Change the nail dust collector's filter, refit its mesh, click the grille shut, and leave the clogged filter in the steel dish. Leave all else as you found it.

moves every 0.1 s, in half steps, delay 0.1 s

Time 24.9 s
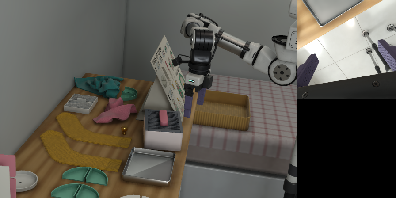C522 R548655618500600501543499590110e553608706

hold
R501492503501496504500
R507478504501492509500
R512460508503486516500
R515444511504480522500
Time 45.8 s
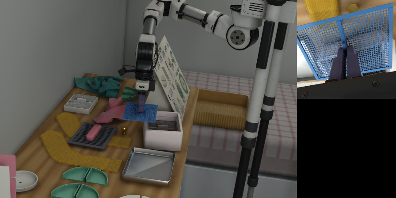C522 R502687681501600500510500600005e522602764

R392512489499510502500
R392514489501510503500
R394516490501508503500
R404520491499508502500
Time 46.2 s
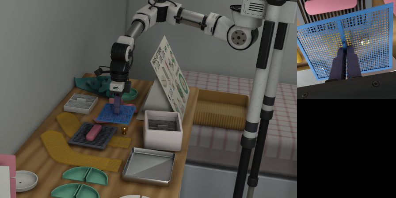C522 R480689679500600500516500599005e518607755

R418524493499508502500
R447532494499506502500
R472536495499504502500
R490526499
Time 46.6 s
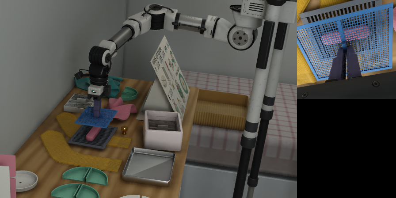C522 R466695678500600500521500598005e515613749

hold
hold
hold
R503516499
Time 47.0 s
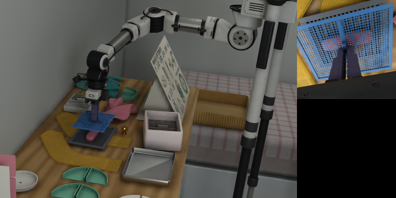C522 R465697678500600500522500598005e515614749

R503532499499500502500
R503540499
R500534500
R500530500
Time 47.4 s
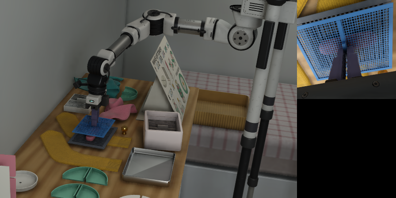C522 R465704678499600499522501598005e515617748

R500524500
R500514500
hold
hold
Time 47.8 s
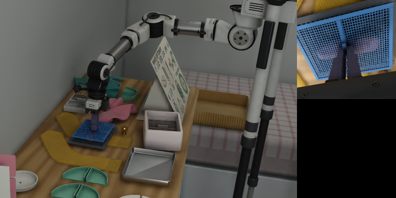C522 R465707678499600499522501598005e515619748

R500504500500500500523
hold
R500502500
hold
hold
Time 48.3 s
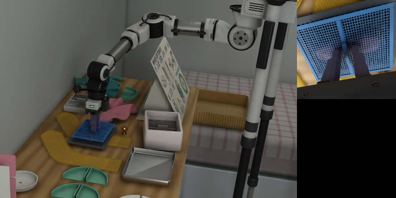C522 R465707678499600499521501598028e515619748

hold
R500490500
R504470501501498498500
R518452502501496498500
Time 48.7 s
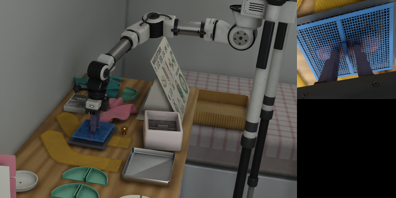C522 R465706678499600499521501598028e515618748

R542444505501494498500
R571452508500492500500
R591464510500490500500
R604476509501490498500
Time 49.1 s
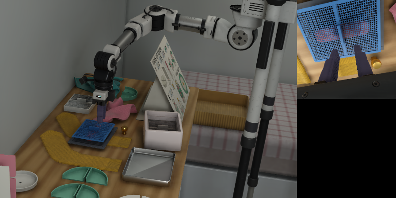C522 R476696679499600499517501599028e518609756

R610480509501490498500
R612482510501490498500
R610482509501490498500
R610482509501492498500
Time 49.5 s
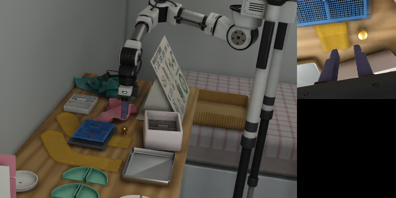C522 R499691681500600500509500600028e521603764

R610480509500492500500
R610480509500490500500
R606482510501490498500
R591486510501492498500
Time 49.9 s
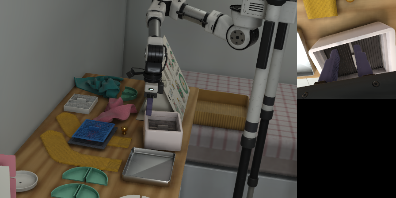C522 R521687682499600500503500600028e524598768

R569488507501494498500
R543492503
hold
R504500499
